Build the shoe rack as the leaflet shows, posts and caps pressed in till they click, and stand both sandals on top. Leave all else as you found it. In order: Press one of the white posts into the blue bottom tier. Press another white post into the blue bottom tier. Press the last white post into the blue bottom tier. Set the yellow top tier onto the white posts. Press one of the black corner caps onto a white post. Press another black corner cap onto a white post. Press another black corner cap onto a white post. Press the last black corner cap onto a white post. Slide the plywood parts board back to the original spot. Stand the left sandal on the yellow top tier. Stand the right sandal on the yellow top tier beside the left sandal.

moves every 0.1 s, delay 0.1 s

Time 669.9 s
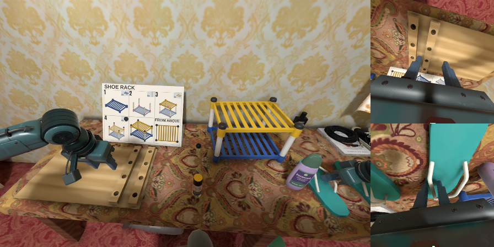C537 R643636336489589545403500477013e633557245 L436604325502597526400500508050e374553268

hold
hold
hold
R500494500
R500485500
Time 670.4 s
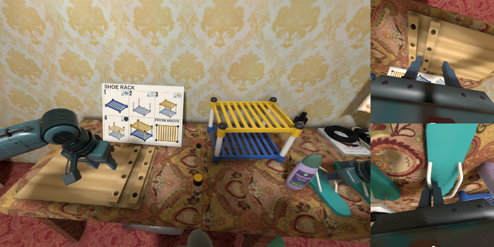C537 R643636336489589545403500477006e633557244 L436604325502597526400500508050e374553268

R500471501
R501460502
R501451509
R501448515
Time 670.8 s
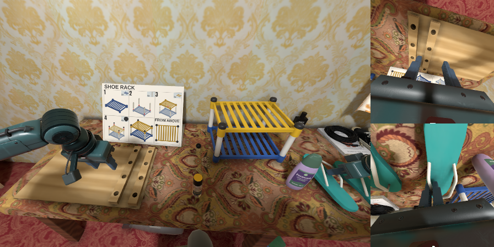C537 R643623337489589545403500477005e634552242 L436604325502597526400500508050e374553268

R501448520
R501449523501499500500
R502449525
R501450525500499500500
